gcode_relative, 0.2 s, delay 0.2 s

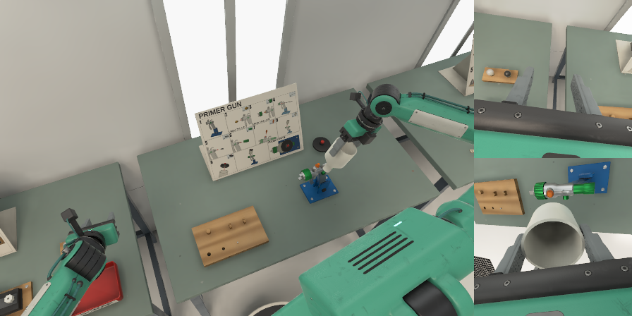R 424 -401 332, 7 33 -94, -12 -93 -34, 73. L 616 323 338, 74 -20 -64, -27 -96 0, 53. Base. Camera 114 189 1180, 46 -29 -84, -55 -84 -1

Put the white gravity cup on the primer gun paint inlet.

T1 G91 G1 X3.1 Y-1.2 Z0.0 A0.0 B0.0 C0.0 S63.2
